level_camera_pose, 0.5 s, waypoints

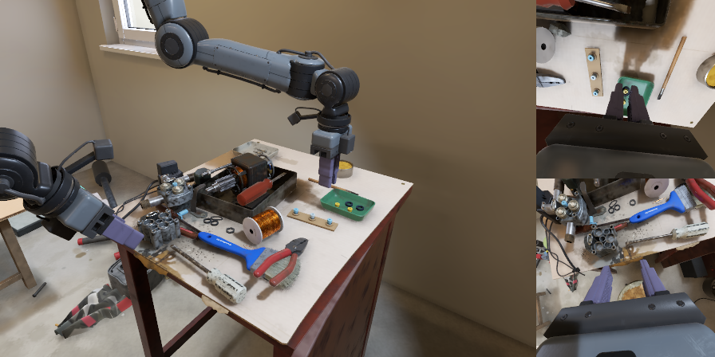R -238 349 462, 38 81 44, 76 0 -66, 50. L 139 365 685, 0 100 0, 61 0 80, 13. Base. Camera 440, 0 47 88, 100 -1 0
R441587366538581544576500434050 L535591421500600500561500580013 B500500500

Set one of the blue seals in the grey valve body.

R440587366 L492584400500600500560500580013
